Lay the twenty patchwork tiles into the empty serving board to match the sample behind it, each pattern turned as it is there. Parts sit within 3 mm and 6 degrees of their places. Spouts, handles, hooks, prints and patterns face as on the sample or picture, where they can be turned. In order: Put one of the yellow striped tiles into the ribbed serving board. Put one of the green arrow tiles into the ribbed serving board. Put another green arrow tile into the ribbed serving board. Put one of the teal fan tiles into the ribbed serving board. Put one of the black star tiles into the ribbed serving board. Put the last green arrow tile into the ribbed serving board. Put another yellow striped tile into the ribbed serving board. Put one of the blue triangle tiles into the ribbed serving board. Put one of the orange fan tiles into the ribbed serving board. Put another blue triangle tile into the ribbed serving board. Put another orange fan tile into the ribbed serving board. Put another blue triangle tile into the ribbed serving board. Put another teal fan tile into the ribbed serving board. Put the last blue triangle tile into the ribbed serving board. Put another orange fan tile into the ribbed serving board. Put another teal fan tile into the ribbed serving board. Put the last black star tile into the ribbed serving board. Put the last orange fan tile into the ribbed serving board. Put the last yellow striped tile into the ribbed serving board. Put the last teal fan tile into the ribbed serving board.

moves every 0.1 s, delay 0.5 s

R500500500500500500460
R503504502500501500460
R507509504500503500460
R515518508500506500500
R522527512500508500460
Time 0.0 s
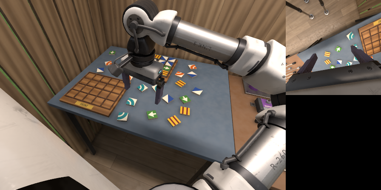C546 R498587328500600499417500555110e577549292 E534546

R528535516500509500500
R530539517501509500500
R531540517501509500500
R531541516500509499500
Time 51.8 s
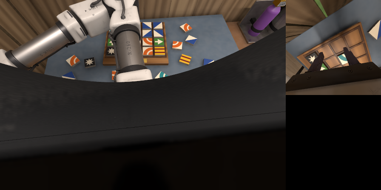C566 R409630294500600499523501597064e487563339 E494566

R491500560501515500500
R491499560501515501500
R491499559501516501500
R491499559500516500500
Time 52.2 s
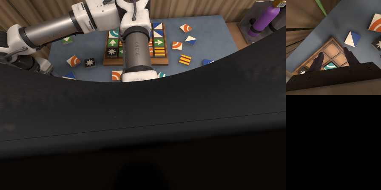C566 R406632315500600500541500591064e492566340 E494566

R491499559500515500500
R491501560501515500500
R490504560501515501500
R490508558501515501500
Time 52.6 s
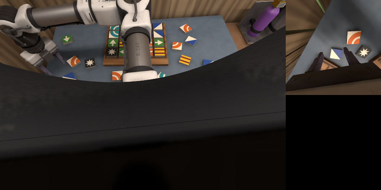C566 R402632342500600499562501579064e493567340 E494566

R491512556501515500500
R492515551501515500500
R492517543501515500500
R494517532501514500500
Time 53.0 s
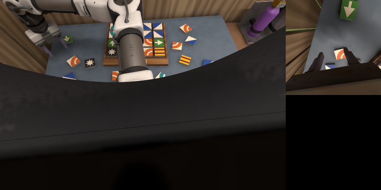C566 R399632366500600499577500564064e484568339 E494566

R495514520501512500500
R497509511501508500500
R498505504
hold
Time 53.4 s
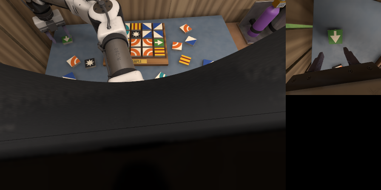C566 R396637385500600499587500549064e474571337 E494566

hold
hold
hold
R501504501
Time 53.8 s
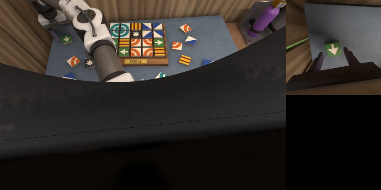C566 R395642393500600500594500535064e462576333 E494566

R501509502
R501511502
R500508500
R500504500
hold
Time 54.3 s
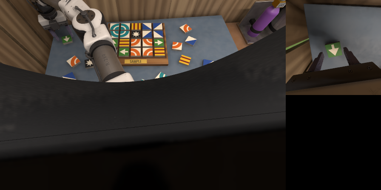C566 R395643393500600500594500535064e462576333 E494566

hold
hold
R500500500500500500460
R500500500500500500460
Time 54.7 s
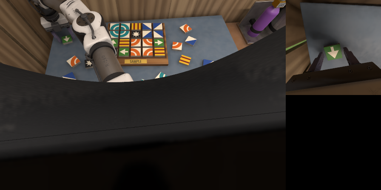C566 R395646393500600500594500535064e461578332 E494566

R500500500500500500460
hold
R500500500500500500460
R500500500500500500490
R500496500500500500490
R500488500500500500490
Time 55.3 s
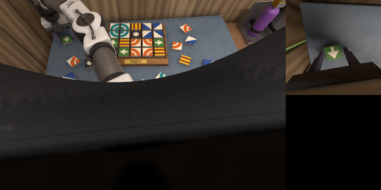C566 R395646393500600500594500535064e461578332 E494566

R500479498500497500500
R501474494500493500500
R502475489500488500500
R503479483500483500500
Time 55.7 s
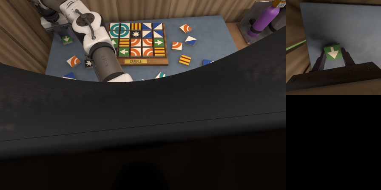C566 R395646393500600500594500535049e461578332 E494566

R504485477500480500500
R505489473500480500500
R505493470499480500500
R504497469499480500500
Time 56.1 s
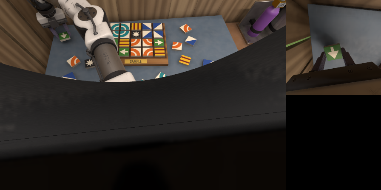C566 R395638392500600500591500541049e463574333 E494566

R504500469500480500500
R505500470500480500500
R505500470500479499500
R505500469499479499500
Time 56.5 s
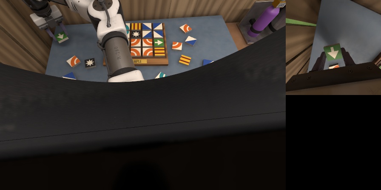C566 R397632381500600501575500566049e476569338 E494566

R504501469499480499500e514503501
R504500469500480500500
R505500469500480500500
R505499469500480500500
